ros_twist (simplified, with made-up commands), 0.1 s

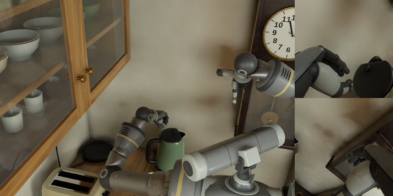R 429 53 588, 0 0 -100, 100 0 0, 81, tips 13 -10 103, 18 89 104, 3 90 105, -11 90 102, -24 88 86. L 603 360 282, 32 -11 -94, -88 32 -34, 14, tips 13 -29 102, 18 -53 104, 3 -57 104, -10 -59 102, -23 -61 92. Camera -676 90 1177, 84 23 -49, 27 -96 1

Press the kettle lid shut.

right_twist: {linear: {x: 0.000, y: 0.000, z: 0.000}, angular: {x: 0.00, y: 0.00, z: 0.00}}
right_gripper: {position: 0.081}
right_thumb: {thumb_x: 0.000, thumb_y: 0.000, thumb_z: 0.000}
right_index: {index_x: 0.000, index_y: 0.000, index_z: 0.000}
right_middle: {middle_x: 0.000, middle_y: 0.000, middle_z: 0.000}
right_ring: {ring_x: 0.000, ring_y: 0.000, ring_z: 0.000}
right_little: {little_x: 0.000, little_y: 0.000, little_z: 0.000}
left_twist: {linear: {x: 0.051, y: -0.091, z: -0.051}, angular: {x: 0.00, y: 0.00, z: 0.00}}
left_gripper: {position: 0.024}
left_thumb: {thumb_x: -0.013, thumb_y: 0.111, thumb_z: 0.035}
left_index: {index_x: 0.000, index_y: -0.063, index_z: 0.016}
left_middle: {middle_x: -0.004, middle_y: -0.031, middle_z: 0.013}
left_ring: {ring_x: 0.000, ring_y: 0.000, ring_z: 0.000}
left_little: {little_x: 0.000, little_y: 0.000, little_z: 0.000}
